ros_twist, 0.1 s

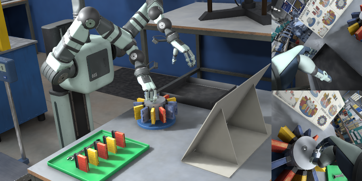R 456 -35 103, 1 0 -100, 85 -53 0, 6, tips 14 27 91, 15 55 91, 5 36 62, -9 34 56. L 442 242 184, 0 1 -100, -100 4 0, 81, tips 13 10 103, 18 -89 104, 3 -89 105, -11 -90 102. Base. Camera 1416 -1276 784, -60 71 -37, 79 61 -9

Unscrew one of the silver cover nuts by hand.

right_twist: {linear: {x: 0.001, y: 0.001, z: -0.005}, angular: {x: 0.01, y: -0.08, z: 0.39}}
right_gripper: {position: 0.006}
right_thumb: {thumb_x: 0.000, thumb_y: 0.000, thumb_z: 0.000}
right_index: {index_x: 0.000, index_y: 0.000, index_z: 0.000}
right_middle: {middle_x: 0.000, middle_y: 0.000, middle_z: 0.000}
right_ring: {ring_x: 0.000, ring_y: 0.000, ring_z: 0.000}
left_twist: {linear: {x: 0.000, y: 0.000, z: 0.000}, angular: {x: 0.00, y: 0.00, z: 0.00}}
left_gripper: {position: 0.081}
left_thumb: {thumb_x: 0.000, thumb_y: 0.000, thumb_z: 0.000}
left_index: {index_x: 0.000, index_y: 0.000, index_z: 0.000}
left_middle: {middle_x: 0.000, middle_y: 0.000, middle_z: 0.000}
left_ring: {ring_x: 0.000, ring_y: 0.000, ring_z: 0.000}
cmd_vel: {linear: {x: 0.000, y: 0.000}, angular: {z: 0.00}}
